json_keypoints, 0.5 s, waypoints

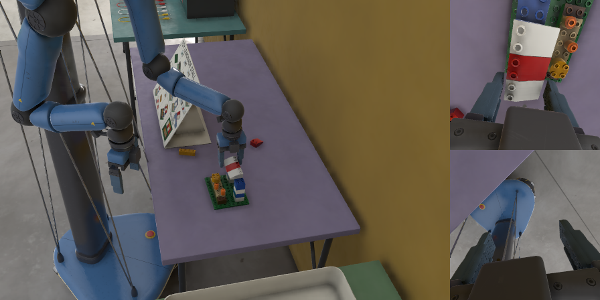R 229 -231 1024, 0 0 -100, 0 -100 0, 94. L 449 115 861, 1 0 -100, -85 -52 -1, 58. Base. Camera 752 -1089 1969, -20 74 -65, 96 29 4
{"right": {"points": [229.1, -230.6, 1143.9, 229.1, -173.6, 1023.9, 229.1, -287.6, 1023.9]}, "left": {"points": [447.9, 114.8, 980.8, 416.0, 94.6, 860.3, 482.6, 135.6, 861.2]}, "base": [0.0, 0.0, 0.000]}

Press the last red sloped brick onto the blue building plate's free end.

{"right": {"points": [229.1, -230.7, 1143.3, 229.0, -173.8, 1023.2, 229.0, -287.8, 1023.3]}, "left": {"points": [448.1, 115.2, 1000.8, 413.3, 92.3, 880.4, 485.2, 137.9, 881.1]}, "base": [-0.1, 0.0, 0.001]}
